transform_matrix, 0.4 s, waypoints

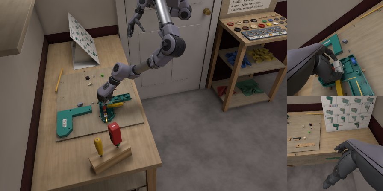R 222 -64 1049, -37 43 -82, 92 6 -39, 96, tips 15 -12 123, 26 105 124, 5 106 125, -16 106 122, -40 102 103. L 255 535 931, 3 0 -100, -78 -62 -2, 21, tips 15 -21 125, 23 -70 126, 5 -45 63, -12 -43 56, -28 -40 51. Base. Camera -216 1402 1846, 20 -71 -68, -97 -24 -4
right matrix: 0.120 0.921 -0.371 0.222 0.899 0.057 0.435 -0.064 0.422 -0.385 -0.821 1.049; gripper: 0.096; thumb: 0.015 -0.012 0.123; index: 0.026 0.105 0.124; middle: 0.005 0.106 0.125; ring: -0.016 0.106 0.122; little: -0.040 0.102 0.103
left matrix: 0.623 -0.781 0.034 0.255 -0.782 -0.624 -0.003 0.535 0.024 -0.024 -0.999 0.931; gripper: 0.021; thumb: 0.015 -0.021 0.125; index: 0.023 -0.070 0.126; middle: 0.005 -0.045 0.063; ring: -0.012 -0.043 0.056; little: -0.028 -0.040 0.051
base: 0.000 0.000 0.000

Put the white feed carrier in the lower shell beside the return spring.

right matrix: 0.120 0.921 -0.371 0.222 0.899 0.058 0.435 -0.064 0.422 -0.385 -0.821 1.049
left matrix: 0.623 -0.782 0.024 0.255 -0.782 -0.624 -0.018 0.537 0.029 -0.008 -1.000 0.929; gripper: 0.006; thumb: 0.018 -0.039 0.121; index: 0.021 -0.053 0.121
